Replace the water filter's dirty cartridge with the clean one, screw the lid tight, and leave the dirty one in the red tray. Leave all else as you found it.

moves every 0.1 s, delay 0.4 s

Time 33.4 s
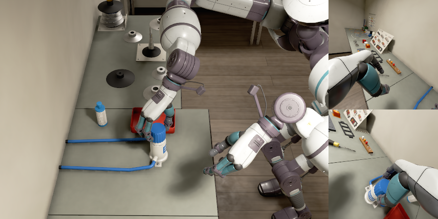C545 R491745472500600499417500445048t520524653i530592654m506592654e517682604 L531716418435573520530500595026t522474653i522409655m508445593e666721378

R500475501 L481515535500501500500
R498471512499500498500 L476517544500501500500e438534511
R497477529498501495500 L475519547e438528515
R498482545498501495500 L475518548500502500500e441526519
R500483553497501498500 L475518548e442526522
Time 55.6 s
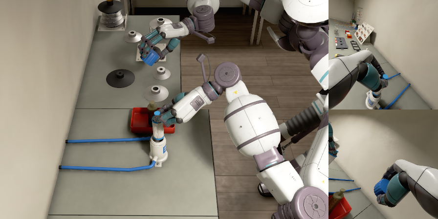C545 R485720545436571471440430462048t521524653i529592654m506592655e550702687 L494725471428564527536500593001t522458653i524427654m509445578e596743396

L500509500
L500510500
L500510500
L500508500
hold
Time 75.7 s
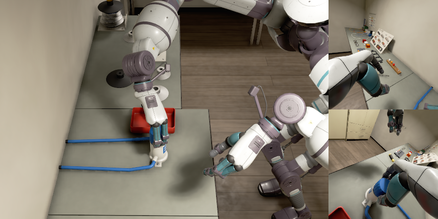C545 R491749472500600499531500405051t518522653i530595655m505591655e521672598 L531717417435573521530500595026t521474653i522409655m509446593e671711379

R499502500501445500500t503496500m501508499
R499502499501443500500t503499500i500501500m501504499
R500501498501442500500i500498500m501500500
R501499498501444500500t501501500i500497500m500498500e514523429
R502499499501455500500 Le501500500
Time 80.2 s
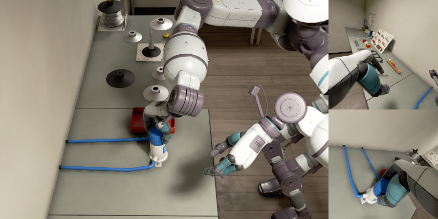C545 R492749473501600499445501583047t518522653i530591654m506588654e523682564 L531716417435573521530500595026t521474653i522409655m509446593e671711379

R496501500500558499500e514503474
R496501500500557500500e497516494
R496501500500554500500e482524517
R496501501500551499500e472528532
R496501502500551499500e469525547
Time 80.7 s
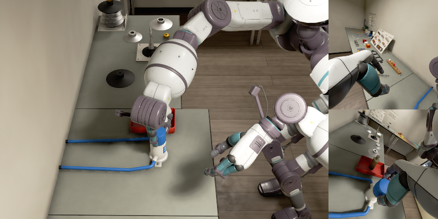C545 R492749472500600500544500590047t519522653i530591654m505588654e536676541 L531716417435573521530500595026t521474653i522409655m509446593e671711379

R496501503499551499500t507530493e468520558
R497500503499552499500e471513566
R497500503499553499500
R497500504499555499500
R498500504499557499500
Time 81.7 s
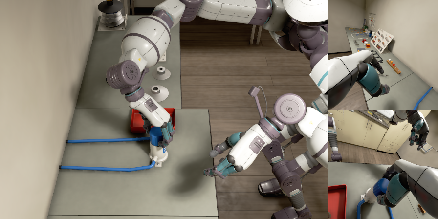C545 R491749471500600502570501428047t521522653i530592654m505588654e518684583 L531717417435573521530500595026t521474653i522409655m509446593e672711379

hold
Rt505524495i499481496m501490497
Rt502510499i500492499m500496499
Rt500499500i500501500m500501500
hold
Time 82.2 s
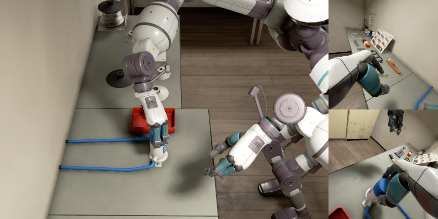C545 R491749472500600500531500405047t518523653i530592655m505589654e520672598 L531717417435573521530500595026t521474653i522409655m509446593e672711379

hold
R500500501500496500500t500499500i500500499m501500500
R500500500501476500500t500498500i500501500m500501500
R499500500501456500500t501494500i500505500m500507500e491537464
R498501500500445500500t502496500i500506500m501508499
R499501499500443500500t503498500i500503500
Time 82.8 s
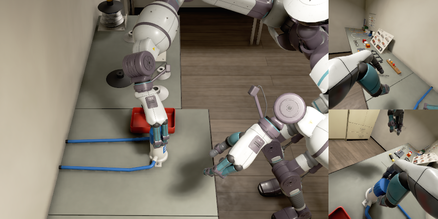C545 R491749472500600499532500405051t518521653i530595655m505591655e520673598 L531717417435573521530500595026t521474653i522409655m509446593e672711379

R501501499501442500500i499500500m501502500
R501500499502444501500i500497500m500499500e514522428 Le501500500
R501499499502455501500i500498500
R501500499502466501500m500499500
R500500500502472501500
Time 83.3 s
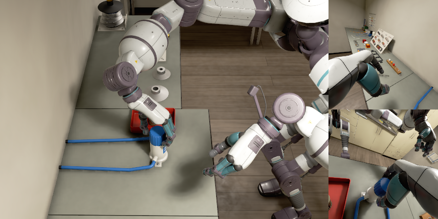C545 R490749472500600498591499459063t520517653i530600655m506600654e518688580 L531717417435573521530500595026t521474653i522409655m509446593e671711379

R500501500502472501500e517486467 Le501499500
R500501499502472501500e525469465
R501499499501471502500e527461466
R501498500501471502500e525468471
R499499501501470501500e522477478
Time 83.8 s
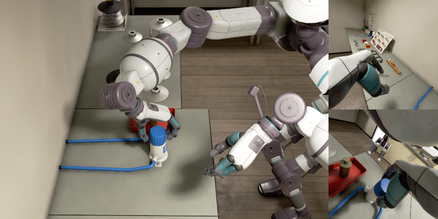C545 R491749472501600498596499529061t521517653i530598655m506598654e524695554 L531717418435573521530500595026t521474653i522409655m509446593e671711379

R498499501501461501500e515481489
R499501501500450501500e502486505
R501500500500444501500e489494522
R501499500500443501500e481501533
R499498500499443502500e475508541
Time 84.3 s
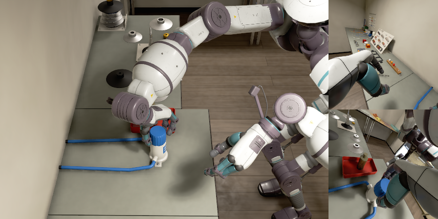C545 R491749472501600499567500574061t521517653i530598655m506598654e536680539 L531716417435573521530500595026t521474653i522409655m509446593e671711379

R499498499499443502500e472517547
R500499499499443502500e476510550
R500499499498443501500e479507551
R500498500498443501500
R500498500498443501500
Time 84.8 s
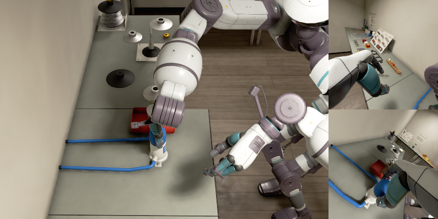C545 R491749472501600500473500596061t521517653i530598655m506598654e530678550 L531717417435573521530500595026t521474653i522409655m509446593e671711379

R500498500498443501500
R500498500498443500500t500501500i500499500m500499500
R500498501498444500500t500505500i500495500m500495500
R500498501498447500500
R499499500497463500500i500495500m500495500
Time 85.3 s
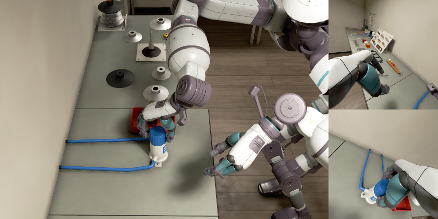C545 R491749472500600501403500526061t521517653i530598655m506598654e520681576 L531716417435573521530500595026t521474653i522409655m509446593e672711379

R499498500497483499500t500498500i499500500m500495500
R500499499m500495500
Rm500495500
R500499499499500500500t500502500i500499500m500499500
R500499500t501514499i500491499m500497499
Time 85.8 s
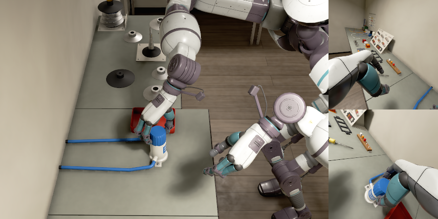C545 R491749473499600501416500446053t521520653i530594655m506593654e516686602 L531716418435573521530500595026t521474653i522409655m509446593e672711379

R501500500500515500500t502525496i500484497m500493498e499503488
R500500500500537499500t502531494i500481496m501490497
R500501499500551499500i500481496
R500501499501555500500t503531493i500479496m501488497
R500501499502556500500i500480496
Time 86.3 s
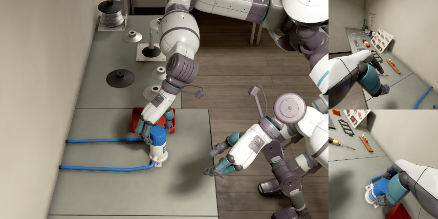C545 R491749472500600500416500446050t521521653i529593655m506589654e516687604 L531716418435573521530500595026t521474653i522409655m509446593e671711379

R500501498502556500500e515487439
R500501498502556500500t505532493m500489497e518488439
R499501498502556500500
R499501498501555500500e515506449
R499502499501555499500e522490451
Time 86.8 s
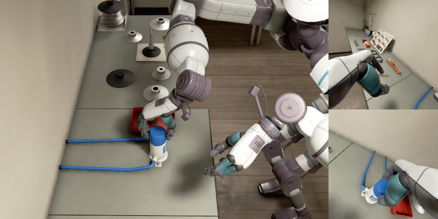C545 R491749473501600498406502534048t519522653i530591654m506588654e518685582 L531716418435573521530500595026t521474653i522409655m509446593e672711379

R499502499501556499500t508532493e527481451
R498502499501556500500e528483454
R497502499501555500500e524493461
R497502499500555499500e518500470
R496502499500554499500e507510484
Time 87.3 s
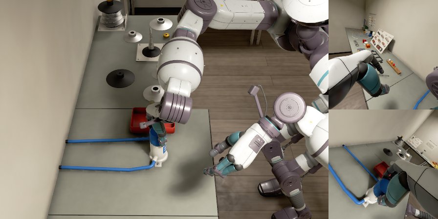C545 R491749473501600499477501597048t518522653i531591654m505588654e527682556 L531716418435573521530500595026t521474653i522409655m509446593e671711379

R496501499500552500500e491519505
R497502500500551500500e476526524
R496502502499551499500e468527542
R496502502499551499500e466529554
R496502502499552499500t507531492i498479495e466527563
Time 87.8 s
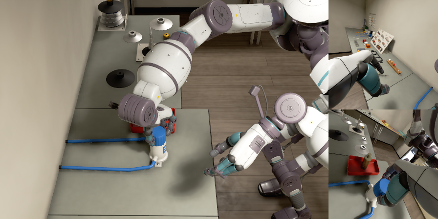C545 R492749472500600500568500573047t520522653i531592655m505589655e537678539 L531716417435573521530500595026t521474653i522409655m509446593e671711379

R497501502499551499500e474517564
R497500502499543499500
R498500503498534499500
R499500503498530499500
R499500503499526499500
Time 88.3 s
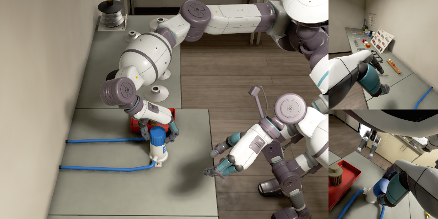C545 R492749471499600501600501491047t521523653i530592655m505589655e523691559 L531717417435573521530500595026t521474653i522409655m509446593e672711379

R499500502499516500500
hold
hold
R499500502500510500500
R499500502500519500500
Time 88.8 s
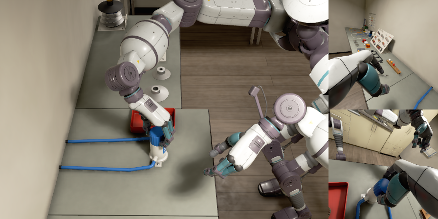C545 R491750472500600500580500440048t520523653i529593655m505589655e517690581 L531717417435573521530500595026t521474653i522409655m509446593e672711379

R499500502500524500500
R499500502499524500500
R499500502499524500500
R498499501499523500500t514530493m501487496
R498499501500516500500t518530494
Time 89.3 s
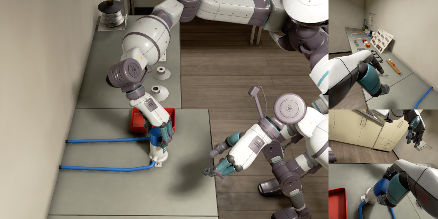C545 R491750472500600500568500427047t519523653i529592655m505589655e517688587 L531717417435573521530500595026t521474653i522409655m509446593e672711379

hold
Rt522530494
Rt523530493
Rt518523496i498485497m500490497
Rt506508500i499495499m500497499
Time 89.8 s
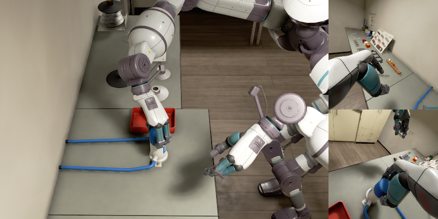C545 R491750472501600500543500410046t510524652i531591655m506590655e517681597 L531717417435573521530500595026t521474653i522409655m509446593e672711379

Rt500499500i500501500m500501500
hold
Rt501499500
Rt501499500i499500500m500500499
R498499500t501497500i499502500m500502500
R498493500t504493501i499506500m500506500
R499485500t507492501i499510500m500511500
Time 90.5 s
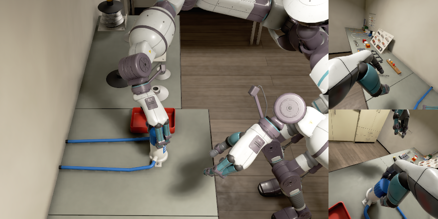C545 R491750472501600500542500409050t510522652i532593655m506592655e518681597 L531716417435573521530500595026t521474653i522409655m509446593e671711379

R500474501t508491501i499513499m500511499e505485501
R501467501499500501500t506491500i499511499m500510499e507480502
R503467503496499504500t504490500i499510500m500509500e506482511
R507473505494497507500i500505500m500507500
R509473508492496510500t502496500i500501500
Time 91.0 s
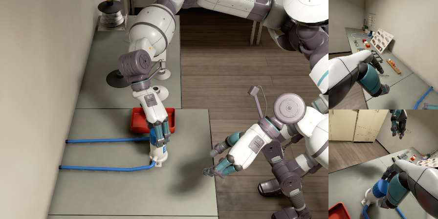C545 R491746472501600500540500409065t515515653i531602655m506600655e518679598 L531717417435573521530500595026t521474653i522409655m509446593e671711379

R511470509490496511500i500499500
R512469509489497512500
R513471509490497512500
R513473509490497512500
R513476510490497512500
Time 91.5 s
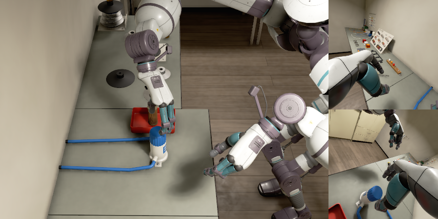C545 R493730474489599490544496411087t521505653i530612654m506612654e521670605 L531717417435573521530500595026t521474653i522409655m509446593e672711379

R513479511490498512500
R512481511490498511500
R510486509491499509500
R508491507494499507500e505501519
R504495503497499504500e501504510
